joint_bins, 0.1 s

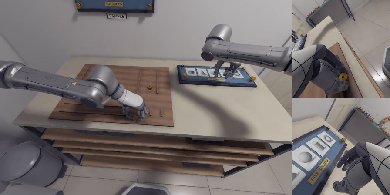R joints 80 53 -81 92 67 -106 136, 714 -332 84, -1 0 -100, 12 -99 0, 35, tips 14 25 134, 26 76 135, 7 77 135, -11 43 71. L joints 71 67 -84 141 72 -41 6, 438 91 24, 0 1 -100, -6 100 1, 18, tips 15 -32 135, 25 -66 136, 7 -66 135, -11 -43 69. Torso joints 592. Base. Camera 134 9 509, 66 7 -75, 11 -99 0

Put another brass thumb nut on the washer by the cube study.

128 129 128 131 126 129 125 84 128 128 128 128 128 128 128 128 128 128 128 128 131 129 129 129 132 127 128 7 127 127 128 128 130 127 128 129 128 128 128 127 128 128 128 128
